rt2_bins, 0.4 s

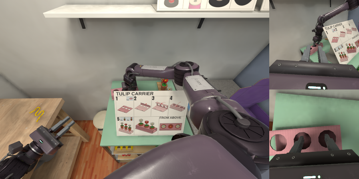R 639 -302 917, 38 -14 -91, -33 -94 1, 63. L 450 106 1108, 41 -91 -1, -89 -40 -24, 22. Base. Head -32 47. Camera 124 -41 1544, 57 -35 -74, -52 -85 0

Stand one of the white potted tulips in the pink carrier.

0 114 119 177 128 128 123 108 128 128 128 128 128 128 205 128 128 128 128 128
